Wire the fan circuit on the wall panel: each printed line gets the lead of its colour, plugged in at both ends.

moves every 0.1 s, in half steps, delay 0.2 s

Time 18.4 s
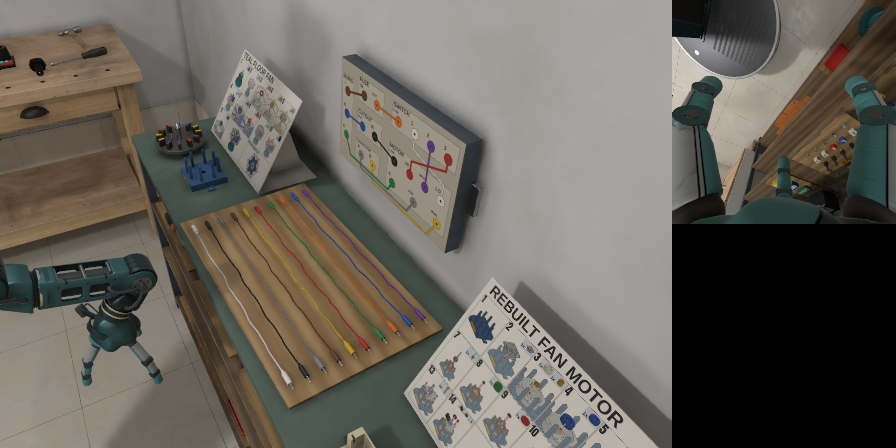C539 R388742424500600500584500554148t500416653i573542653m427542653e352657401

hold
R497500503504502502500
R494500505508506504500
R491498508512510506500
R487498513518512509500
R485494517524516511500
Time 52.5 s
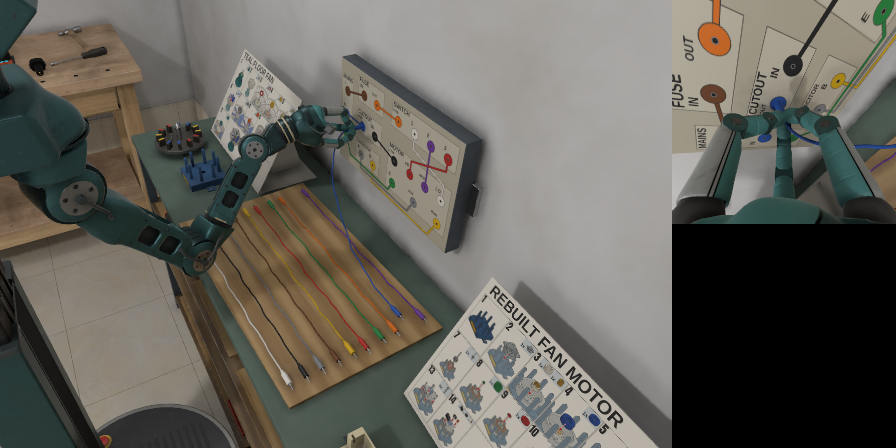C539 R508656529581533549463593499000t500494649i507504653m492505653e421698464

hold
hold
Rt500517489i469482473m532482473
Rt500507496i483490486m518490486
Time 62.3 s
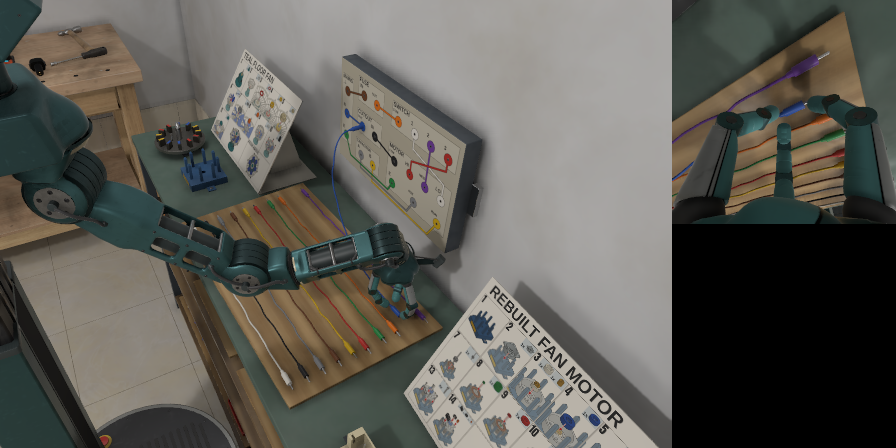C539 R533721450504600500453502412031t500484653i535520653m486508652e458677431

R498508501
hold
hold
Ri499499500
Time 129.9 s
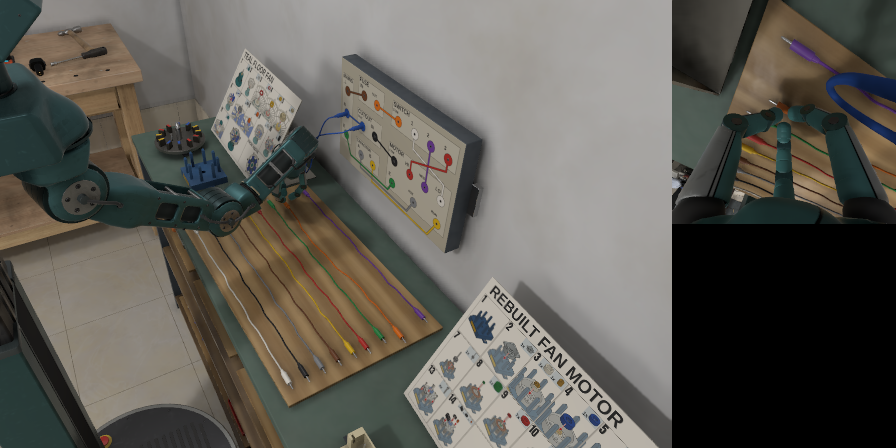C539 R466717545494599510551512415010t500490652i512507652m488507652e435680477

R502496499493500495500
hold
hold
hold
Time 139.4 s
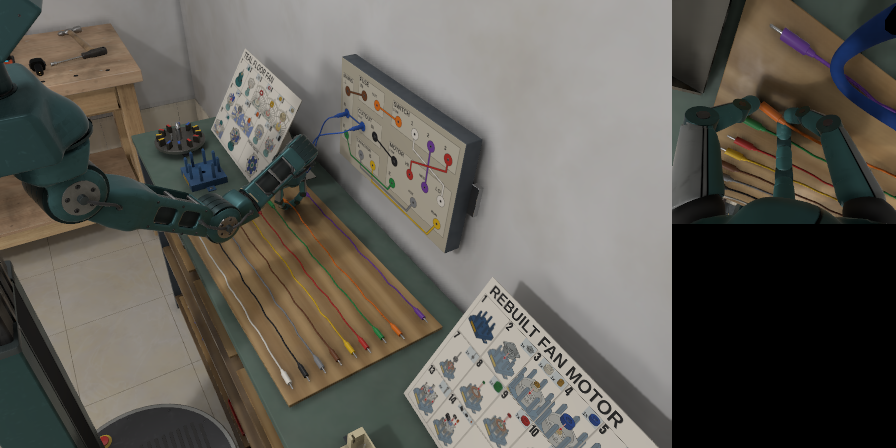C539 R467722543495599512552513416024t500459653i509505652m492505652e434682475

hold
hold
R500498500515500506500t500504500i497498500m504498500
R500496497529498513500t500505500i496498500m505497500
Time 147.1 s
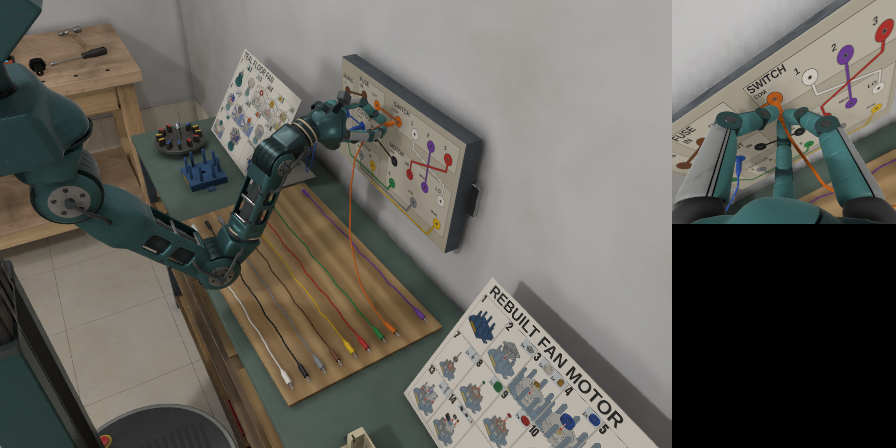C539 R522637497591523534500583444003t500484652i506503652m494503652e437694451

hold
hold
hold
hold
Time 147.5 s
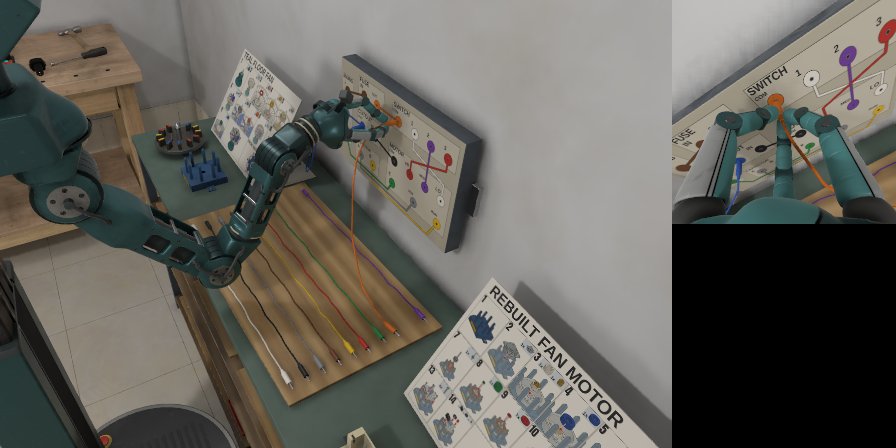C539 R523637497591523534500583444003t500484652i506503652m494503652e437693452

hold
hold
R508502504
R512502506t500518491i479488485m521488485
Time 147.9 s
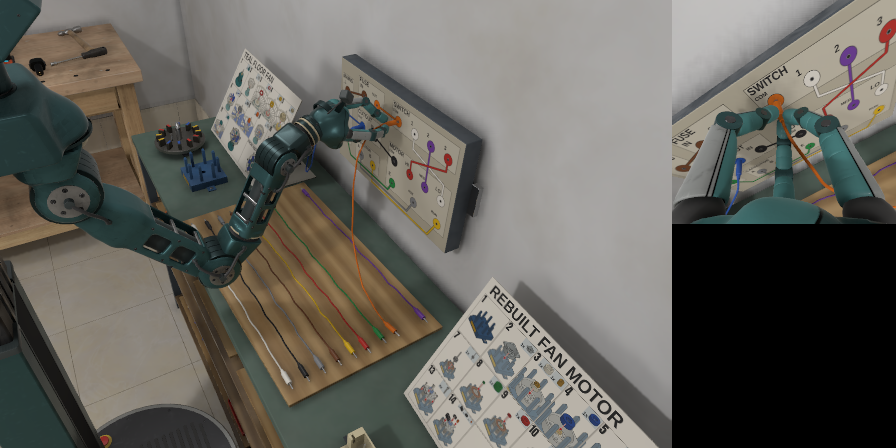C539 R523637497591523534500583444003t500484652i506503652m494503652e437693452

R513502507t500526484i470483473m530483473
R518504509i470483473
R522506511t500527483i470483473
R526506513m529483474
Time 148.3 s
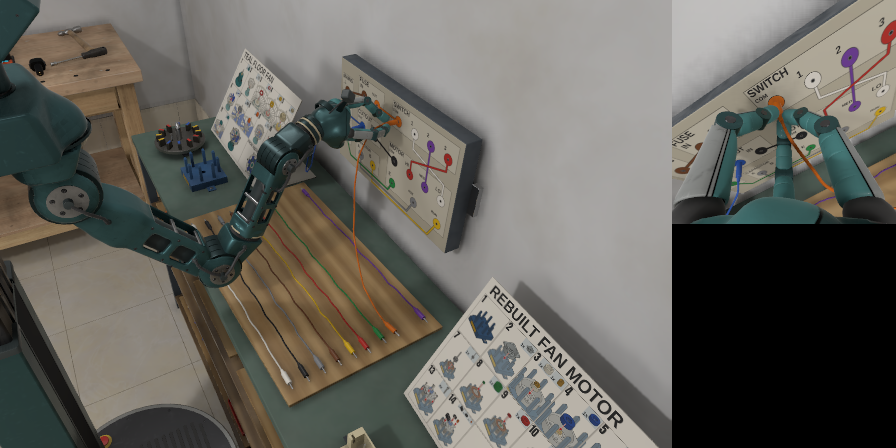C539 R524637498591522534500583445001t500484652i505503651m495503651e438693452

R528506516
R531506516
R529504517
R532504518500500500500
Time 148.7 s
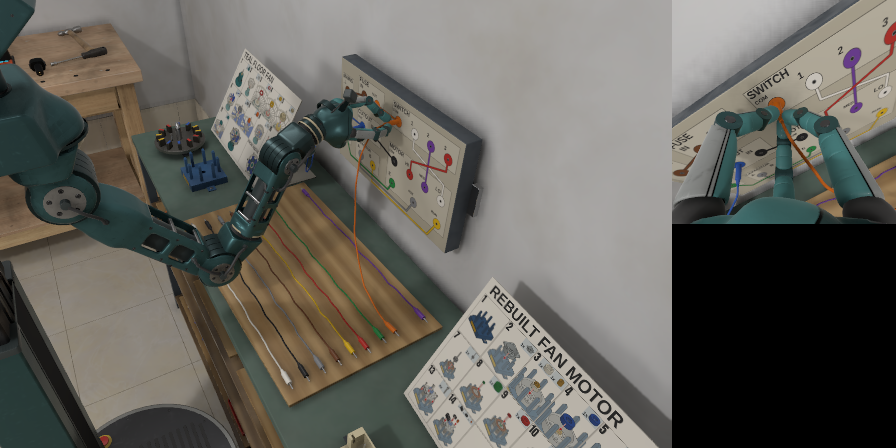C539 R525637498591523534500583444001t500485652i505503651m496503650e438692452

hold
hold
hold
R515502509
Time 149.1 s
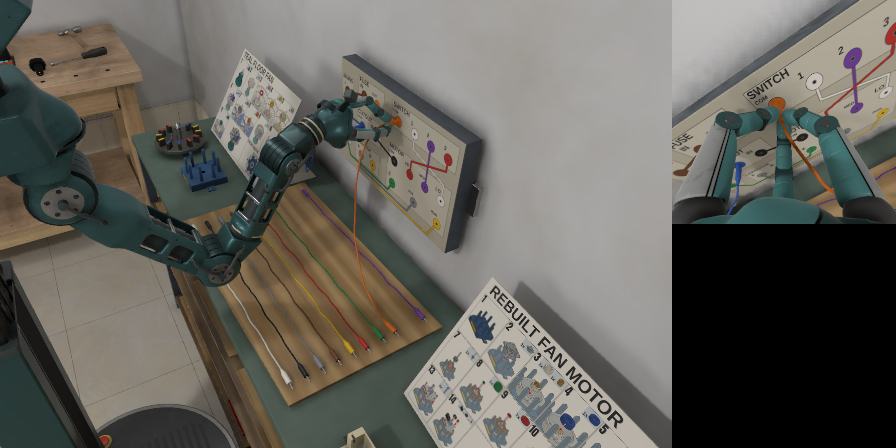C539 R525637498591522534500583445001t500485652i505503651m496503650e439692452

R500502500
R496502498
R495500497
hold
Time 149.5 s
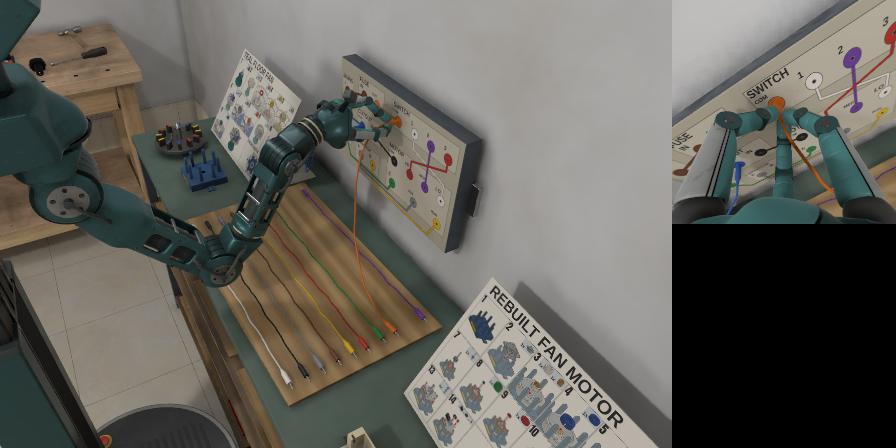C539 R525637498591522534500583445001t500484652i505503651m496502651e438693452

hold
hold
Rt500524486i473485477m526485477
Rt500515492i487492489m513492489
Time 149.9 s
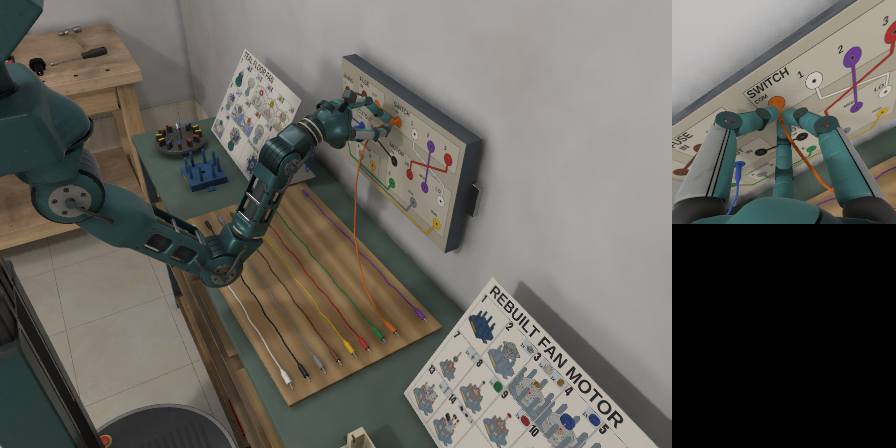C539 R525637498591522534500583444001t500484652i505503651m496502651e438693452

Rt500503499i503502499m496502499
Rt500499501i510506502m490506502
Ri510506502m489506502
R496500498i509505502m491505502
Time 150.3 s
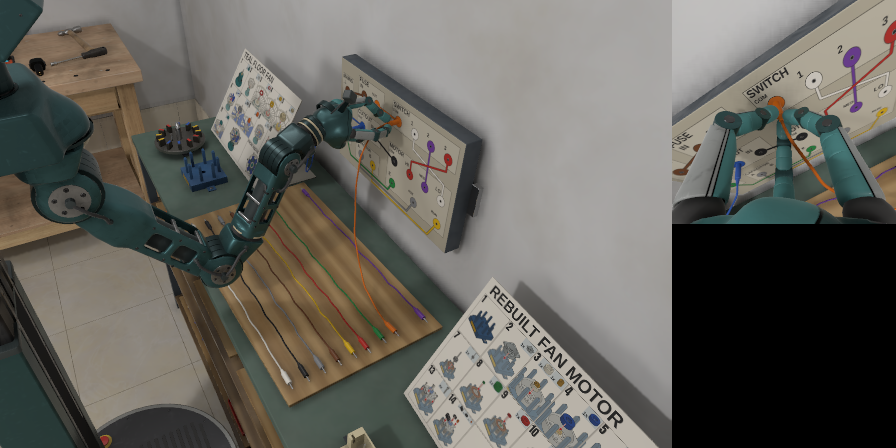C539 R525637498591522534500583444005t500483652i507504651m493504650e438693452

Ri503502501m497502501
R497500500
R492500496i499499500m501499500
R484500490
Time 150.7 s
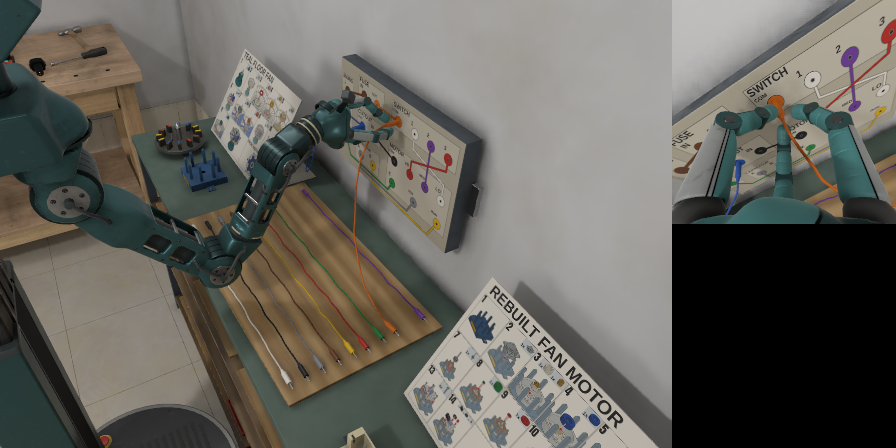C539 R524637498591523534500583444019t500483653i516509653m484509653e438693452

R473500483
R464498478
R455504470498500504500
R447508460496498508500
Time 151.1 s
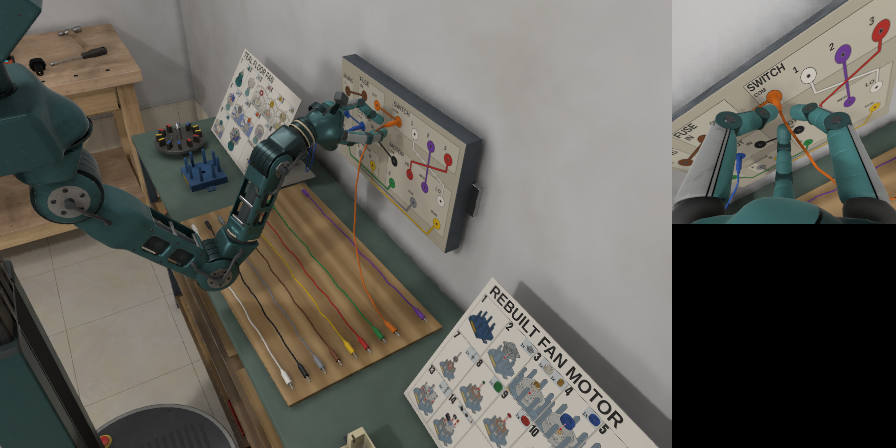C539 R520637495591522534500583444018t500483653i515509653m485509653e436695451

R451520449491498515500
R465536441486496524500
R481550438484496531500
R497558438482496532500
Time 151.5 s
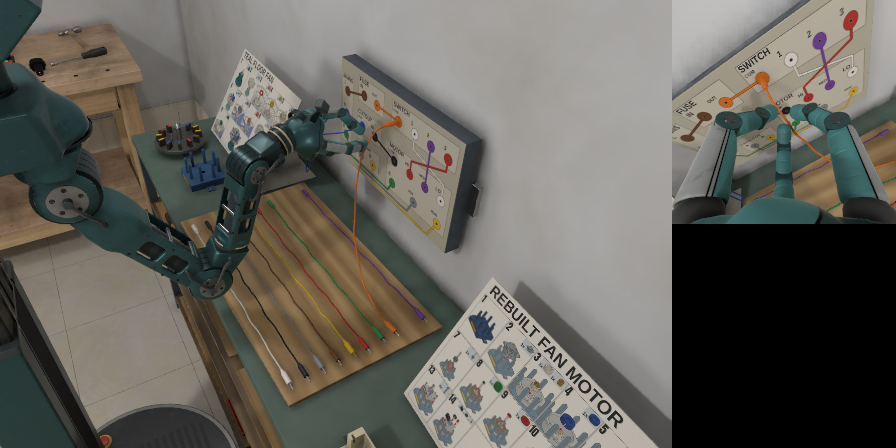C539 R509641487589531534495581441018t500483653i515509653m485509653e433698447

R507562442481494534500
R514564445481494534500
R520564448482496532500
R524566450482496532500
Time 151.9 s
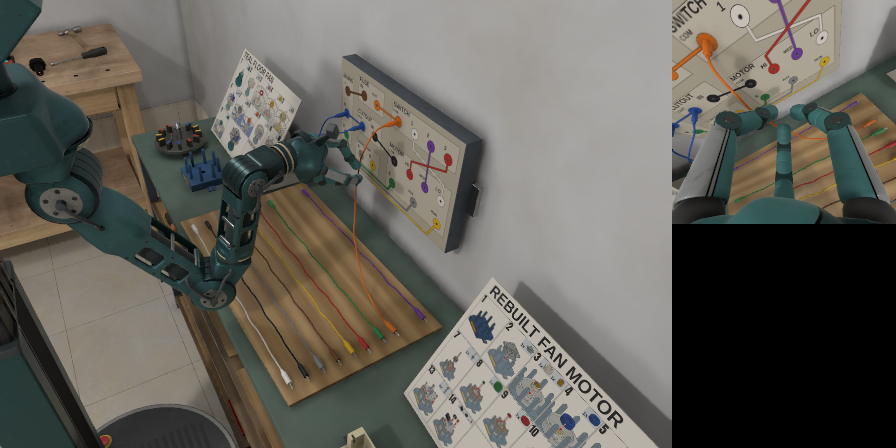C539 R508654474577555532479570431018t500483653i515509653m485509653e437697440

R528566452481494531500
R529566453481494531500
R530568455482496532500
R532568454482496532500
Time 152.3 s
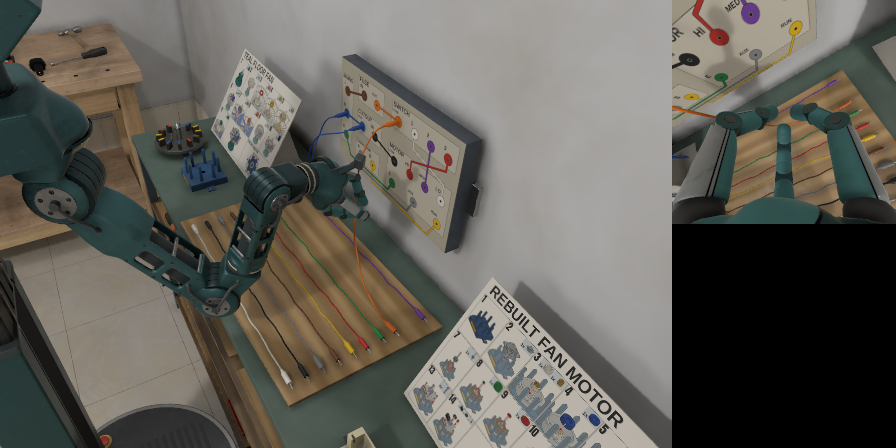C539 R513668463561574526468554422018t500483653i515509653m485509653e442694433

R532568456482494532500
R533568458480496532500
R534570459480496532500
R533570461481496531500
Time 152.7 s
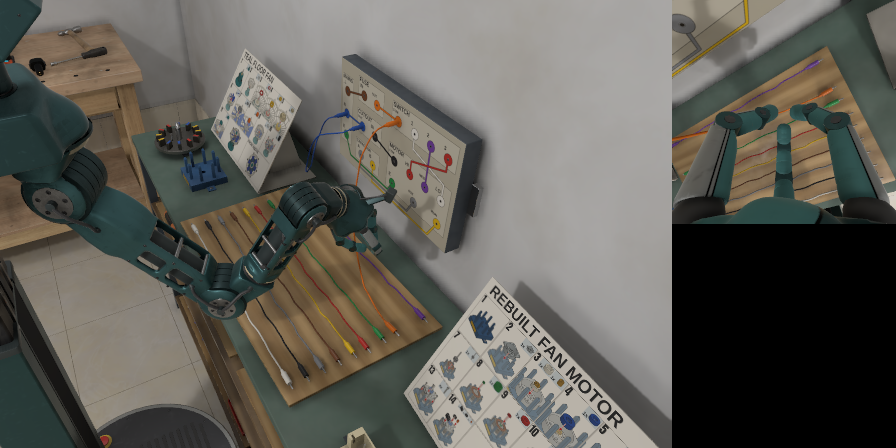C539 R518683453540590518460535416018t500483653i515509653m485509653e446690428

R534570462483496529500
R534572465483494529500
R529570469484496528500
R523566474486496524500
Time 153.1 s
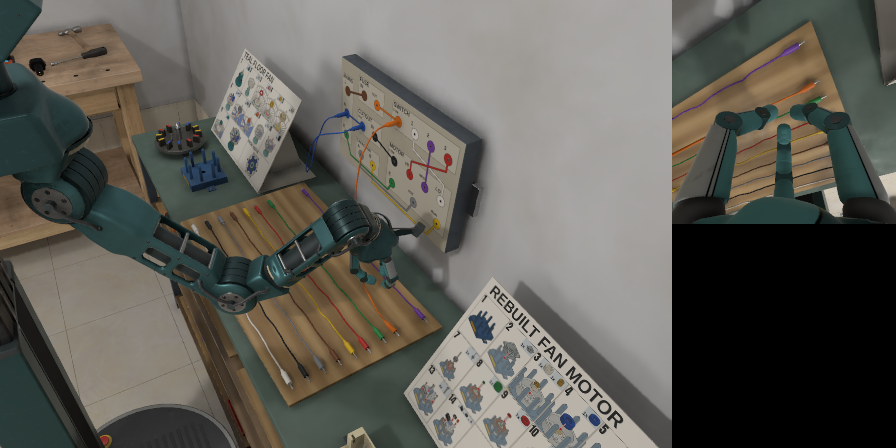C539 R525699445518598507457514411018t500483653i515509653m485509653e452684426

R518558481490498516500
R510546487493498508500
R503530495
R500514500500500500500
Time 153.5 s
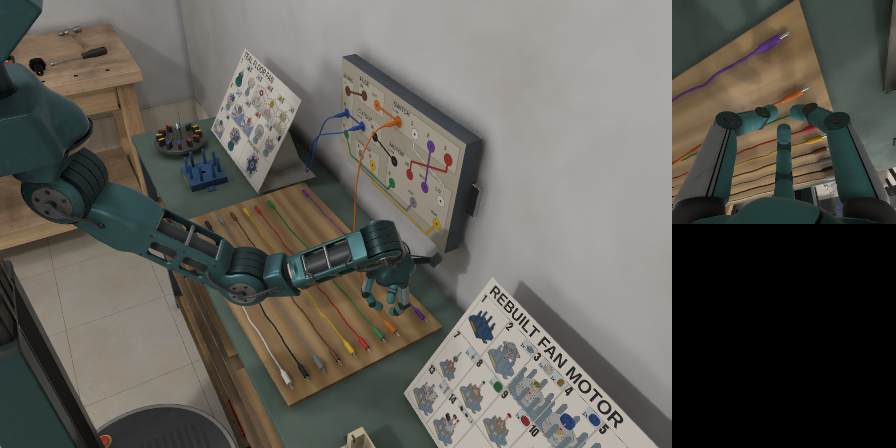C539 R529712439502600499458500409018t500483653i515509653m485509653e458677426

hold
R500498500
hold
Rt500501500i509505499m501499500
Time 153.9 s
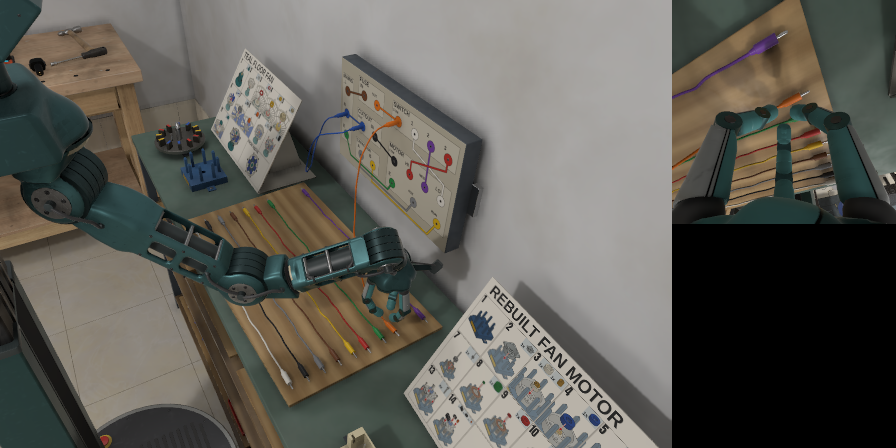C539 R529715439501600498458499409018t500483653i515509653m485509653e458677426

hold
Ri510506500
Ri512507501
Ri512507501
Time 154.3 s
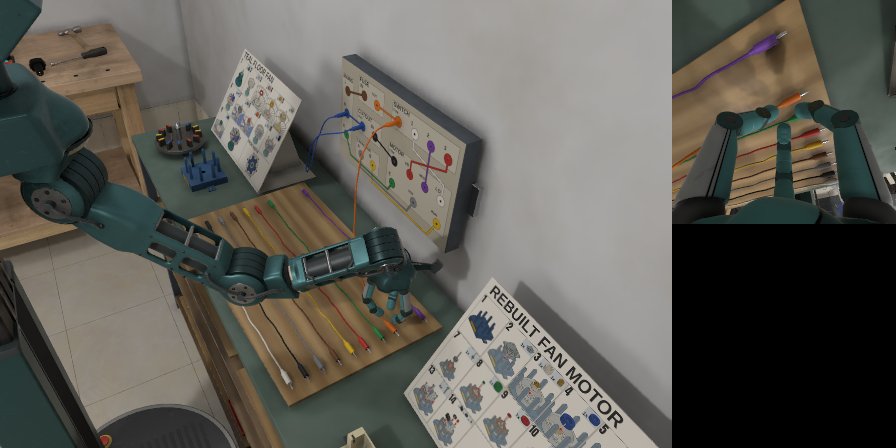C539 R529715439501600498458499409022t500484653i522512652m486508653e458677425

hold
Ri505503500
hold
hold
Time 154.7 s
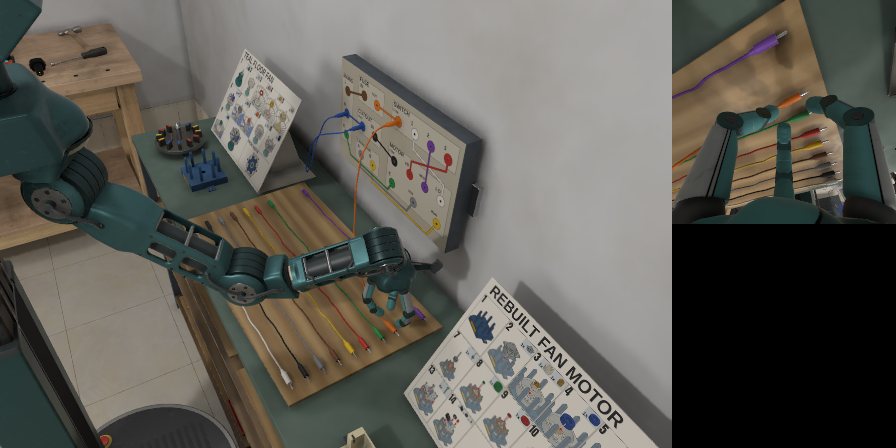C539 R529715439501600498458499409031t500484653i534519653m486508653e458677426

hold
R501510502
R503522500
R503526500500502500500
R502524499
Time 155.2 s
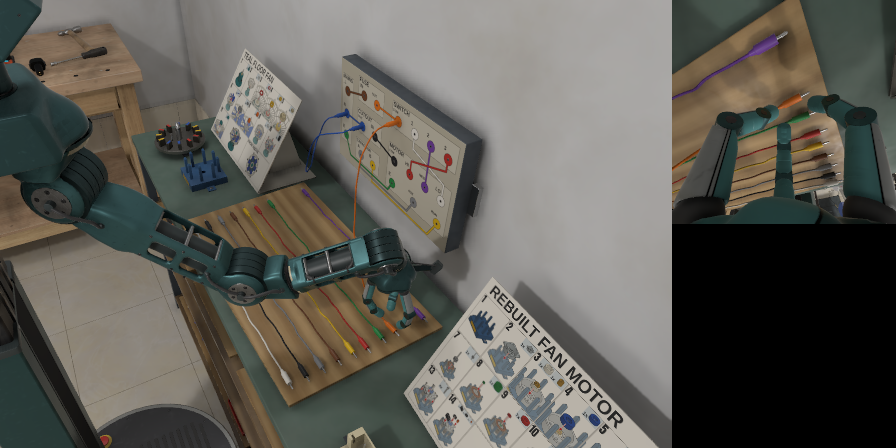C539 R529716439501600498458499409032t500484653i535520653m486508653e458678426

R500522500
R500522500
R500518500
R500514500
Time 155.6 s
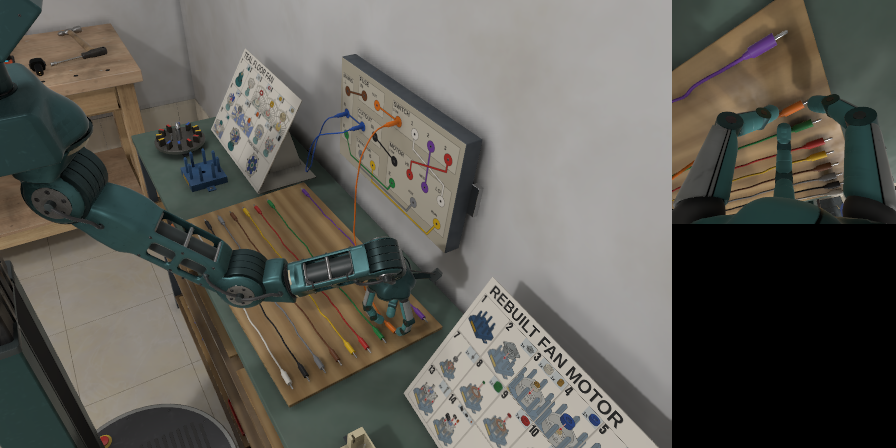C539 R529721439501600498457499410032t500484653i535520653m486508653e457679426

hold
Ri500500499
Rt500500499i499500499
hold
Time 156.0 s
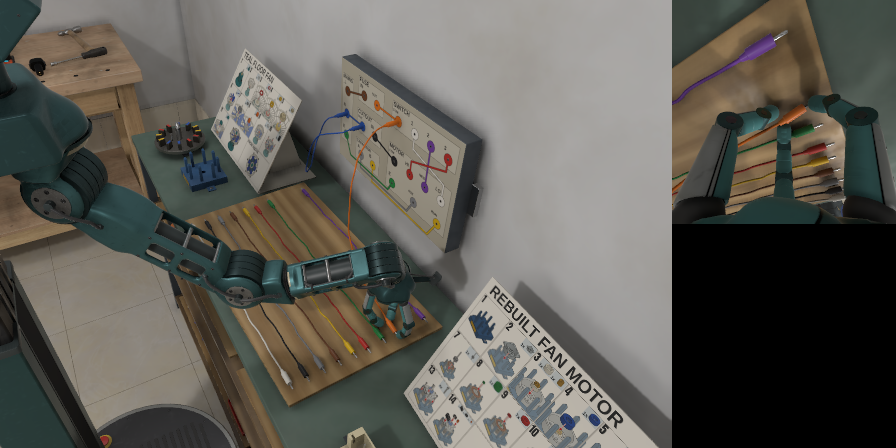C539 R529723439502600498457499410032t500484653i536521653m486508653e457679426

Ri498499500
hold
hold
Ri498499501m499501500
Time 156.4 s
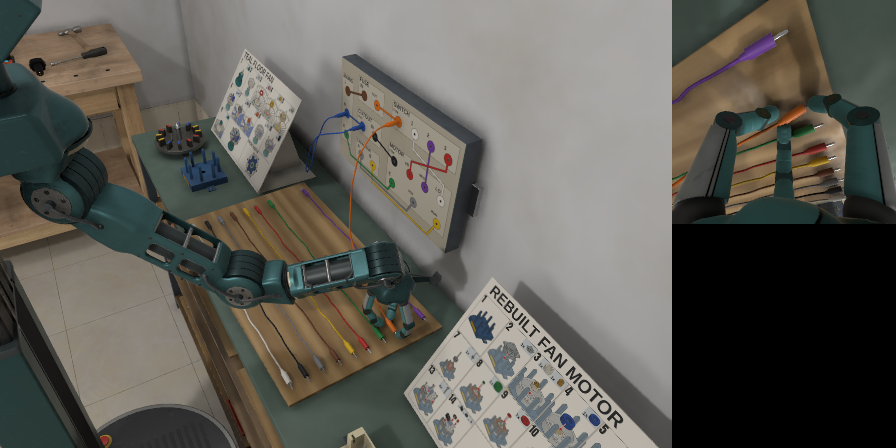C539 R529723439502600498457499409032t500484652i535520652m487508652e456679426

Ri498499501
Ri498499501
Rt500500501
Rt500506500i499500500m505497500
Rt500506500i500500499
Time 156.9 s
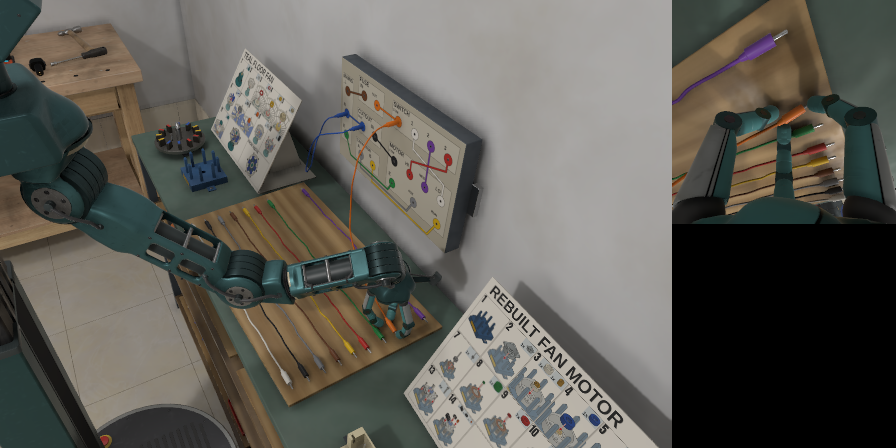C539 R529723439502600498457499410032t500484652i534520653m486508652e456679426

Ri501501499m505497500
Ri502501499m504498500
Rm505497499
Rt500502500m506497499
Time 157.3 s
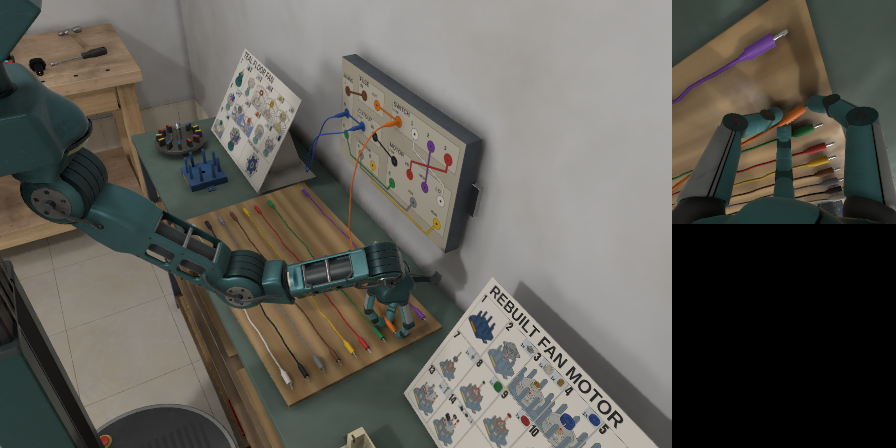C539 R529723439502600498457499409026t500489652i535520652m490506653e456679426

Rt500503500i500500501m506497498
hold
Rt500503500i498499501m502499498
Rt500501500i496498501m499501499
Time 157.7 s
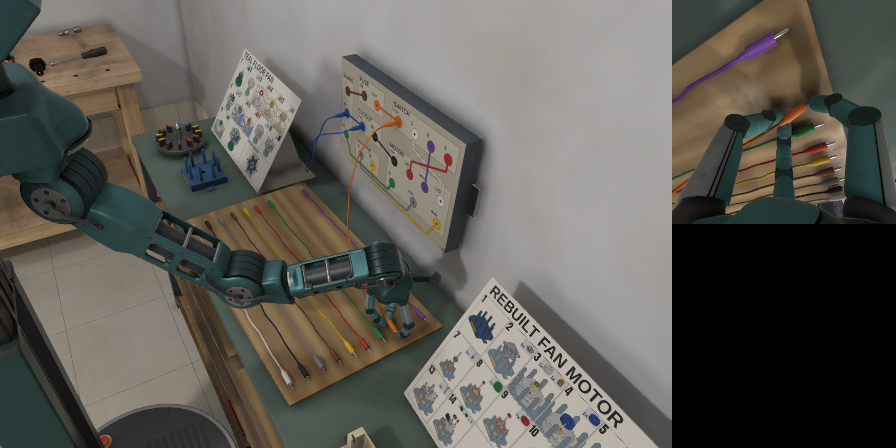C539 R529723439501600499458499409023t500490653i537521652m494504652e456679426

Rt500500499i495497500m497502499
R500504500t500499498i494497499m498501500
Rt500498498i495497498m499501501
Rt500498499
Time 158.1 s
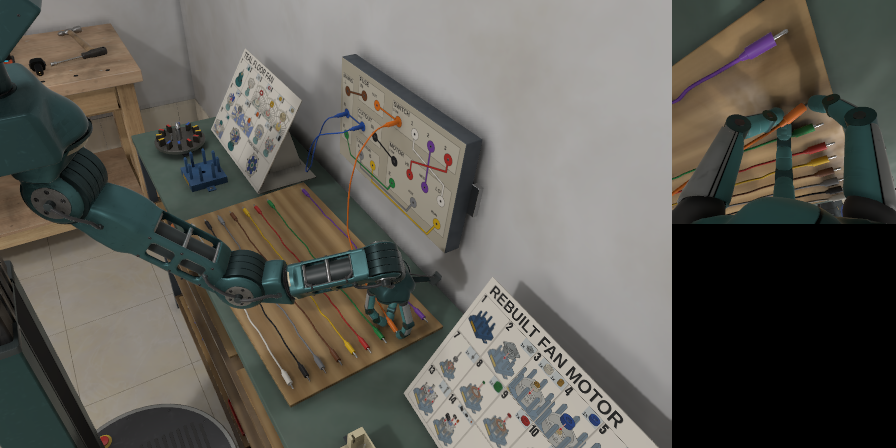C539 R529723439502600498457499410023t500491653i535520653m492505651e456679426

Rt500498500i497498498
Rt500500501i500500499
Rt500501501i504502500m498501501
Ri505503501m497502502
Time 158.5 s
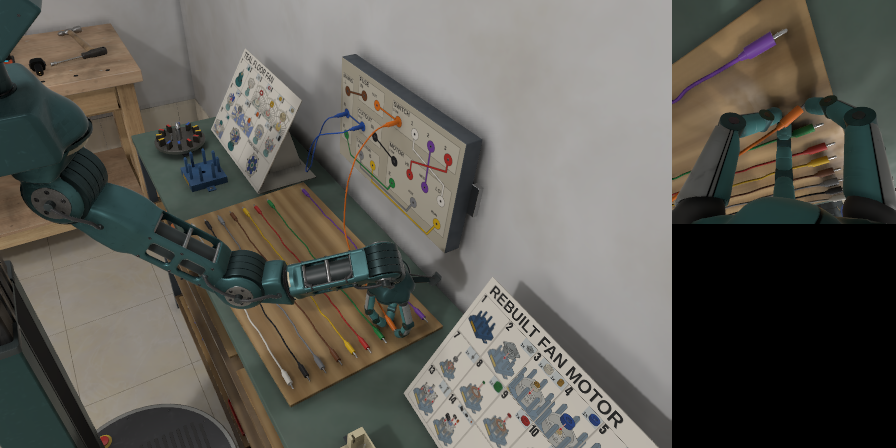C539 R529723439502600498457499410022t500488651i532518651m492505652e456679426

R500500500493500495500t500502501i503502501
R498500501481500487500t500502501m496502502
R498500501477500485500t500502501
R498500501
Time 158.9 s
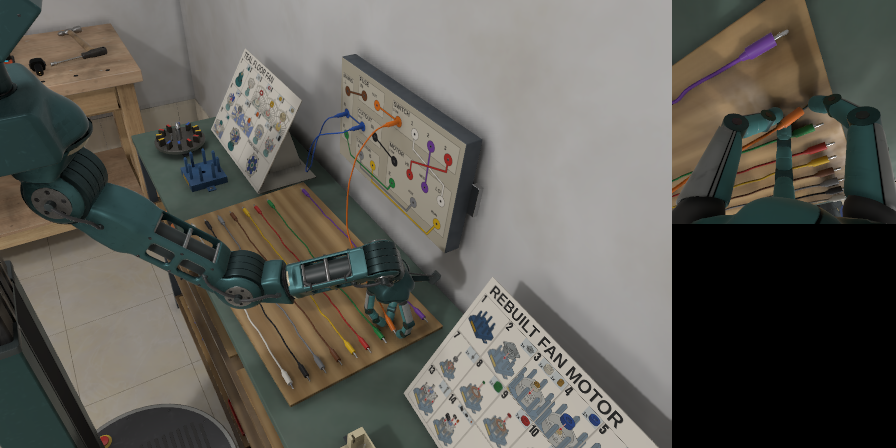C539 R529723439504600495458497410025t500490653i536521652m491505653e456680426

hold
Rt500499499m500500501
Rt500497498m502499500
R502502499499500498500m503498499
